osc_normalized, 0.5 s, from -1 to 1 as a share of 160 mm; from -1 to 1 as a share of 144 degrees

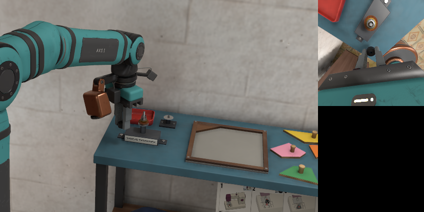R 518 -327 70, 0 -1 -100, -85 -53 1, 23. Camera -778 -137 787, 87 -20 -45, -18 -98 7

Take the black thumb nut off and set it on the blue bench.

[-0.006, 0.027, -0.258, 0.001, -0.002, -0.005, 1.00]
